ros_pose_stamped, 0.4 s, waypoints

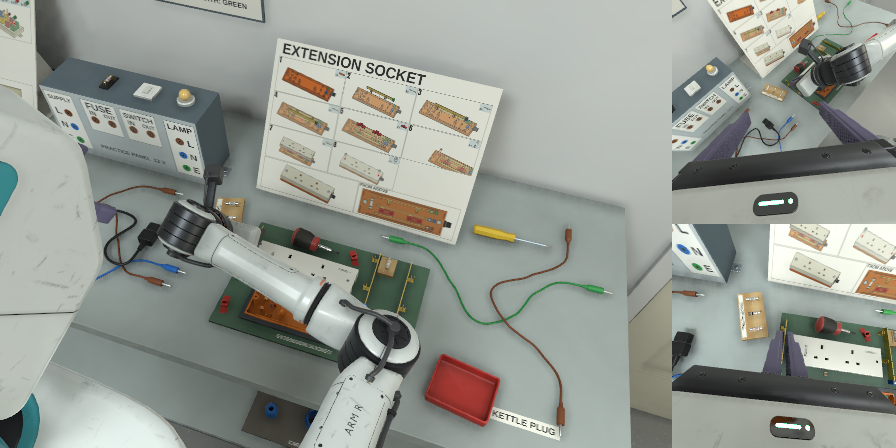R 548 46 50, 59 3 -81, 6 -100 0, 7. L 413 203 266, 52 -39 -76, -61 -80 0, 128. Camera 51 -293 821, 59 21 -78, 36 -93 3
right_pose: {position: {x: 0.5475, y: 0.0457, z: 0.0499}, orientation: {x: -0.951, y: -0.028, z: -0.308, w: 0.009}}
right_gripper: {position: 0.0071}
left_pose: {position: {x: 0.4128, y: 0.2034, z: 0.2656}, orientation: {x: 0.890, y: -0.301, z: 0.326, w: 0.108}}
left_gripper: {position: 0.1280}

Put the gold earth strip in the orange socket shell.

right_pose: {position: {x: 0.5475, y: 0.0452, z: 0.0375}, orientation: {x: -0.951, y: -0.028, z: -0.308, w: 0.009}}
right_gripper: {position: 0.0086}
left_pose: {position: {x: 0.4128, y: 0.2036, z: 0.2656}, orientation: {x: 0.890, y: -0.301, z: 0.326, w: 0.108}}
